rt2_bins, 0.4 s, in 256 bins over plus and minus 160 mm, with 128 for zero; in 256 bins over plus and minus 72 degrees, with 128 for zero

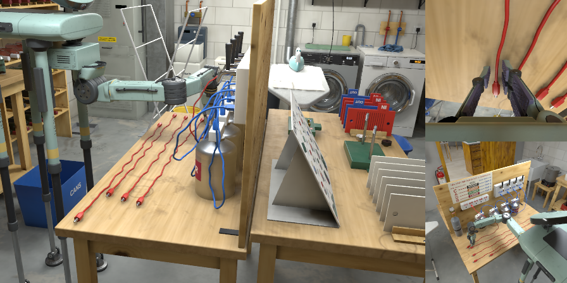R 659 359 821, -3 12 -99, -96 -27 0, 23. Base. Camera 1012 -1553 1458, -16 92 -36, 98 18 3

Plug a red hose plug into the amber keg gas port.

0 125 139 128 128 128 128 205 128 128 128
